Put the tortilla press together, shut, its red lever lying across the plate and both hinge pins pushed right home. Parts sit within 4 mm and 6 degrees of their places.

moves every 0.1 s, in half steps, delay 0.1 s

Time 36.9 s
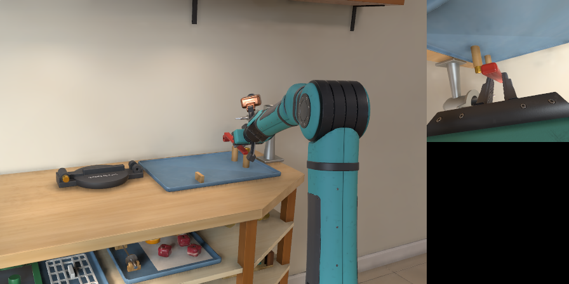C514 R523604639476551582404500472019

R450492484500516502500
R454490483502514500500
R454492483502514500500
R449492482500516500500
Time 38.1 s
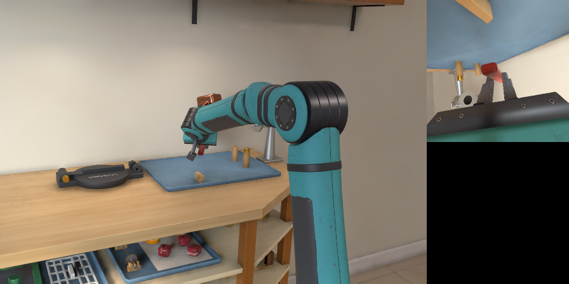C514 R487603628513554583401500516019

R343492443498554500500
R343492441496552503500
R342494439496552503500
R342496439496554503500
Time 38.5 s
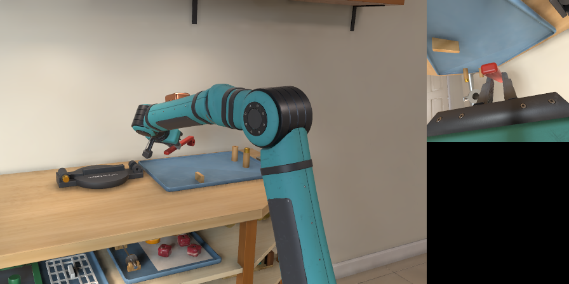C514 R462602620536556575410499544019

R342496439496554501500
R340496439496554501500
R340496439496554503500
R342496439496554503500
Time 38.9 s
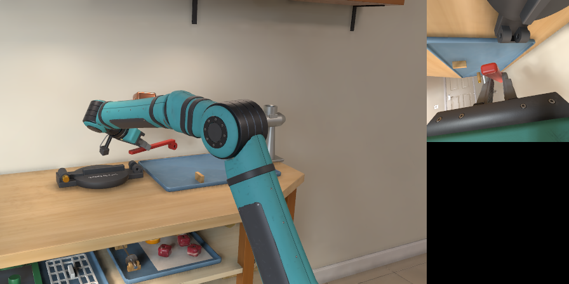C514 R438601611555558560427499569019

R348498440496552503500
R358500444496548503500
R378508452496538501500
R400518462498528500500
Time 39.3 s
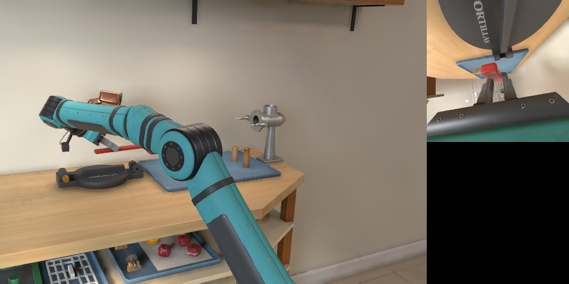C514 R414601602568560542448499586019

R427526472
R451528482
R473520489
hold
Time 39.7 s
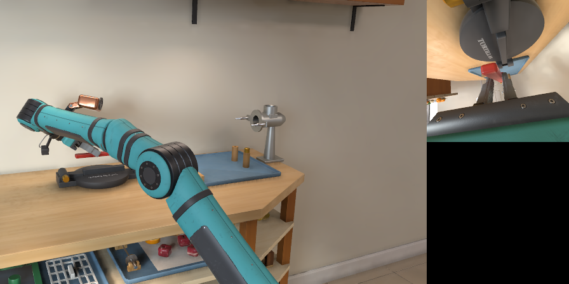C514 R405605599571560537454499589019

hold
hold
R502498500500502498500
hold
hold
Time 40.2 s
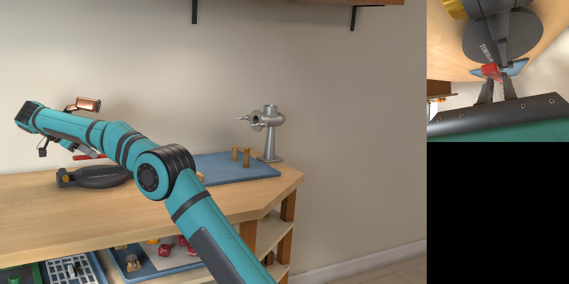C514 R404606598571560537454499589019

R502496500500500498500
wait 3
R504496499
hold
R503496504
R500496510
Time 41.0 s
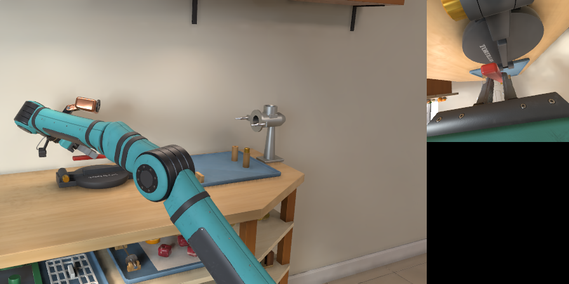C514 R403607598571560536455500589019

R500496518502500498500
R499498527
R502498528
R504498528
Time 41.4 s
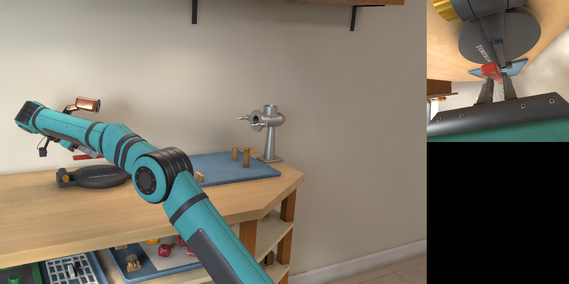C514 R403607601571560536455500589019

R504502522502500498500
R507506513
R508508507
R507510503
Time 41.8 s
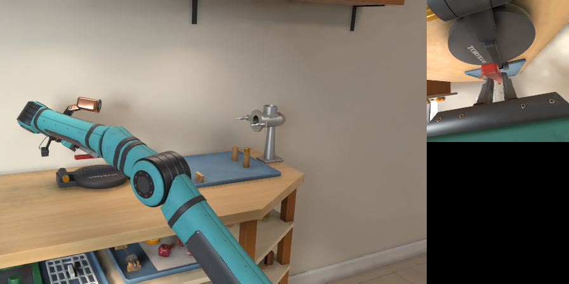C514 R403608604572560536455500589019

R504510501
R502510502
R501506504
R499504504
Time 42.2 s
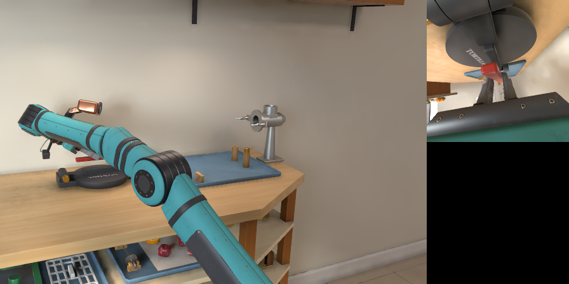C514 R404610605572559537455500589019

R501506504
R502510500
R504518497
R504522497
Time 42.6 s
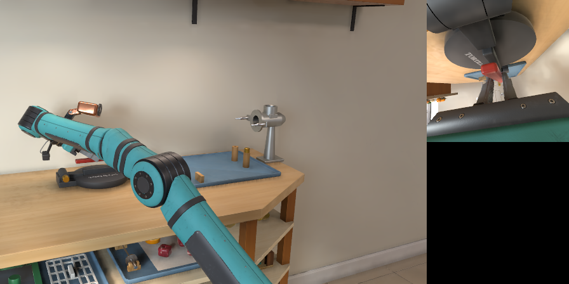C514 R403612605572559536455500589019

R504520497
R504518499
R502512500
R502506500
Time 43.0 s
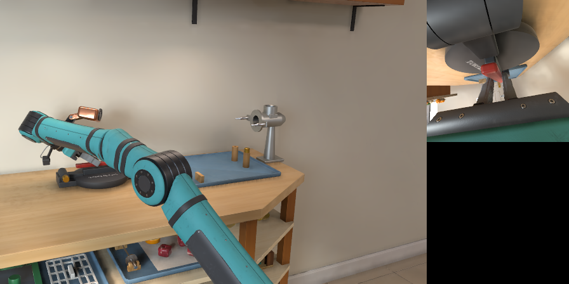C514 R403616605572559536455500589019

hold
R504500499
hold
hold
R504500499500500500530
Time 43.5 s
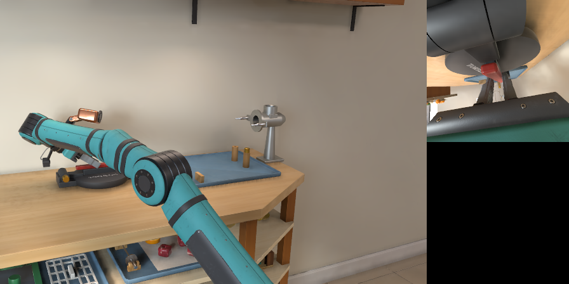C514 R403617605572559537455500589019

hold
hold
hold
hold
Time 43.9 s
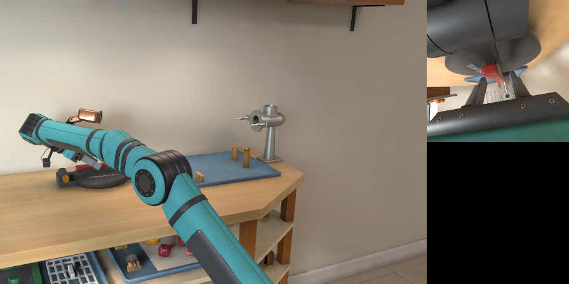C514 R404617605572559537455500589049

hold
hold
hold
R504496501
hold
hold
R504498501
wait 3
R506476501
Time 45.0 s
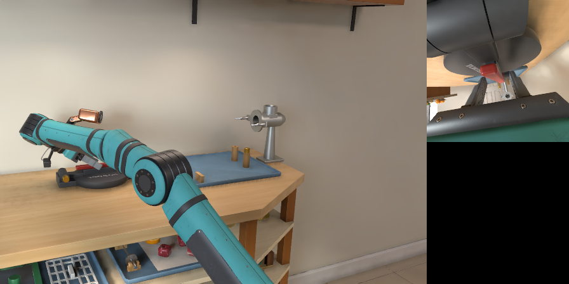C514 R404617605572559537455500589049

R511452504498498498500
R533426512487486495500
R559418518473472487500
R588430529459456480500
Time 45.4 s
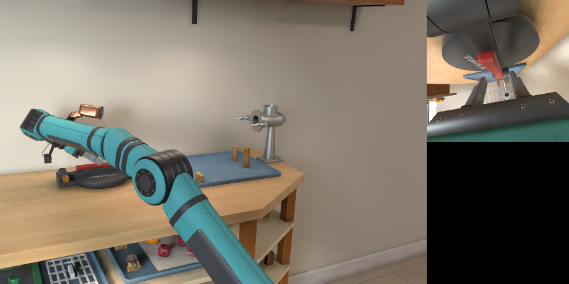C514 R406610606572559537452504588049

R607452535450444474500
R616472539444438469500
R623482542442434467500
R623486540442434465500
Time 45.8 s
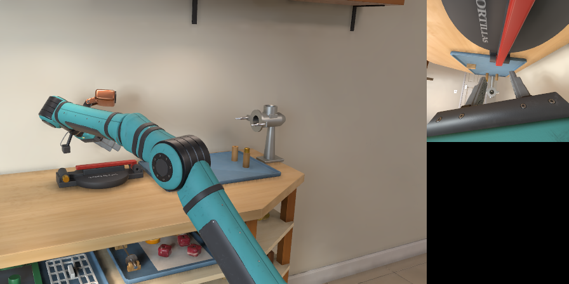C514 R422603612569560541432533565049

R625486541442432465500
R623486540444432465500
R623486540444432465500
R623486540445432462500
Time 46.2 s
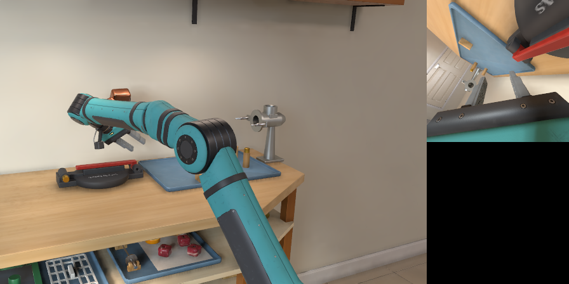C514 R441601618565561546425562523049

R621486540445432462500
R621486540447432460500
R623486540449432460500
R622486538448432458500
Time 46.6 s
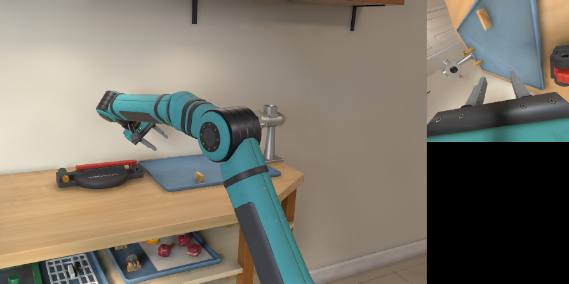C514 R460600625560562550440577476049

R622484538450432457500
R620486538450432457500
R620484538452432457500
R621486540452432457500
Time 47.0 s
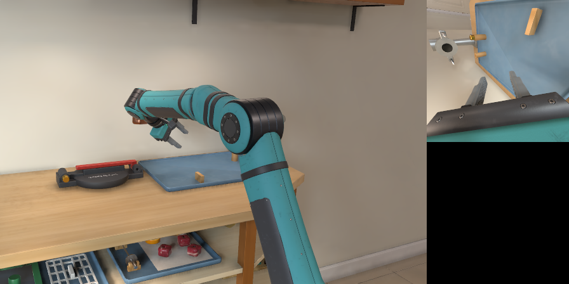C514 R479598631555564554474575438049

R620486538454432454500
R620486538456430454500
R620484538455430452500
R620484538457430452500
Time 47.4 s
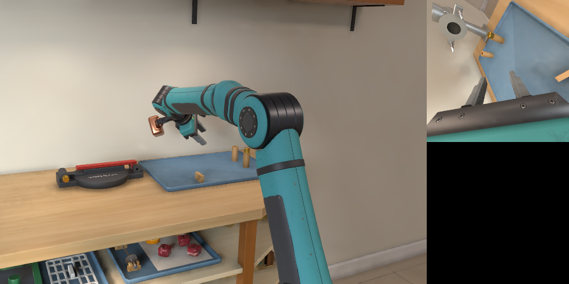C514 R498596638550565557518557420049

R620484538457430452500
R618486539459430451500
R618488537461432451500
R612496538466436454500
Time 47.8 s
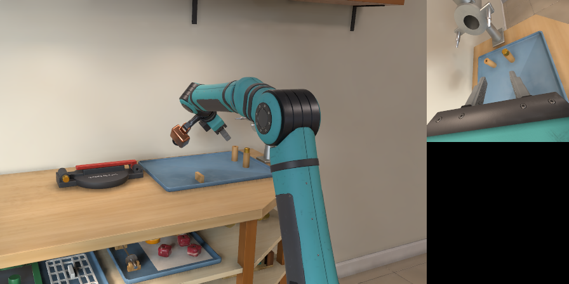C514 R517595644545566560560528425049

R602510540471446459500
R578532539480462472500
R554550536488478482500
R530552528
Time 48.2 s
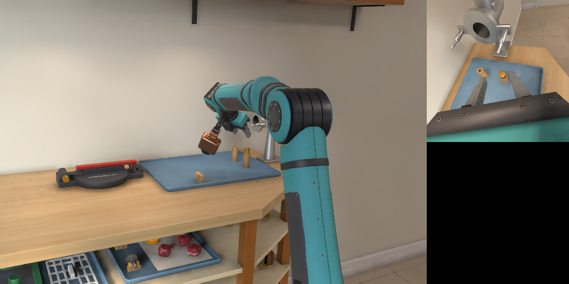C514 R532597650541567562582503443049

R519542521
R510524510
hold
hold
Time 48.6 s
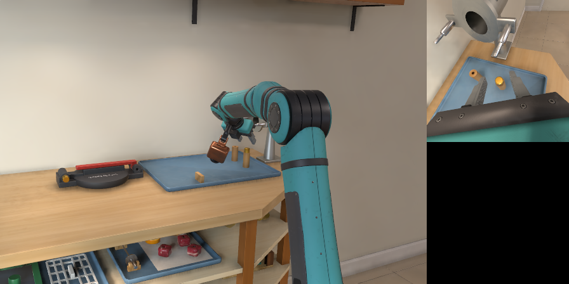C514 R535604654541567562584500445049

hold
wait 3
R497496496
hold
hold
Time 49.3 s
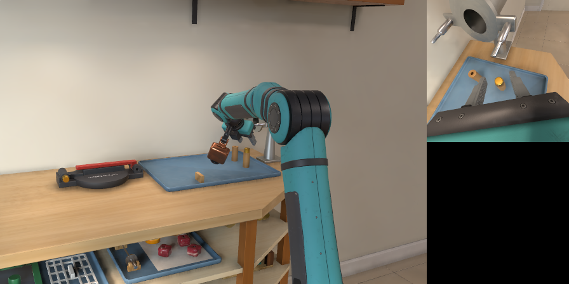C514 R535604654541567562584500445049

hold
R499496496
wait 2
R502514502
R503532505
R504544509
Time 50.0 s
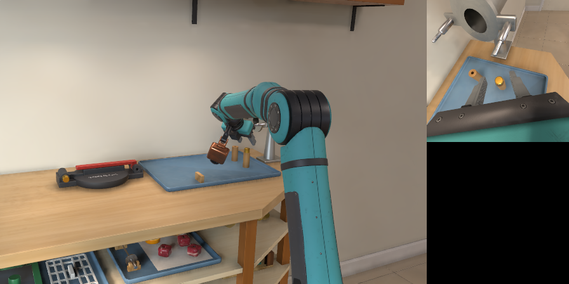C514 R535605654541567562584500445049

R504542509
R503528505500500502500
hold
R502502498
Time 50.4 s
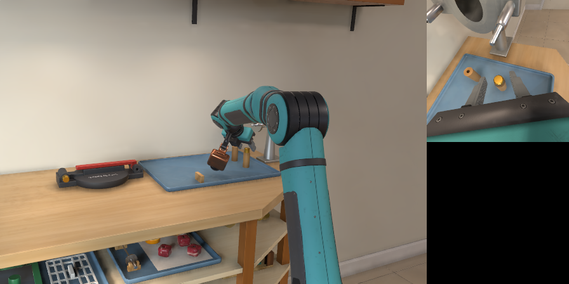C514 R536612656541567562584500445049

hold
hold
hold
R500496498500500500460
R500496498500500500460
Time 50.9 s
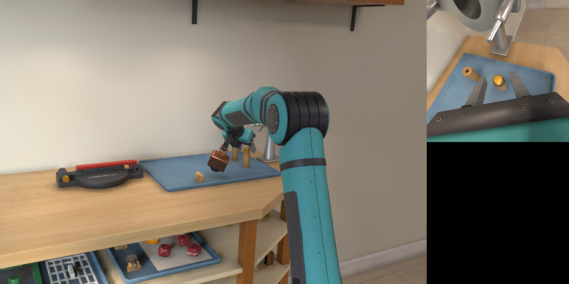C514 R536612656540567562584500445047

R500496498500500500463
hold
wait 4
R499474496
R499448496
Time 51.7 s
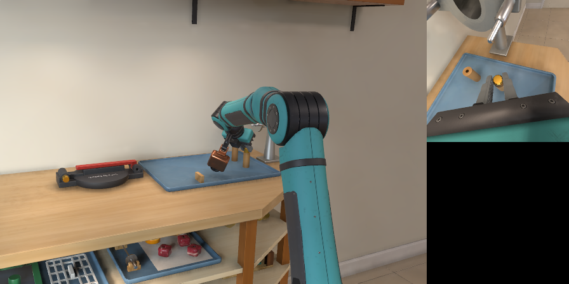C514 R536612656540567562584500445021

R499422496
R499412496
R500422498
R497436496
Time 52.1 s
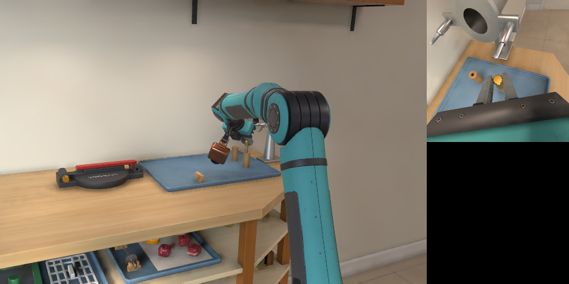C514 R536602656540567562584500445021

R483454485
R461468469503502504500
R427478446509508514500
R399486425516516529500
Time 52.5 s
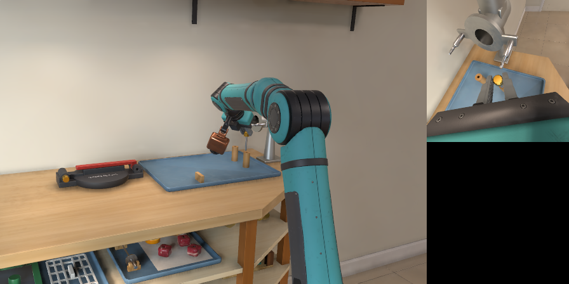C514 R532595654540567562583501445021

R388498415525526550500
R388510413530532565500
R393522416530538577500
R395526418527540582500
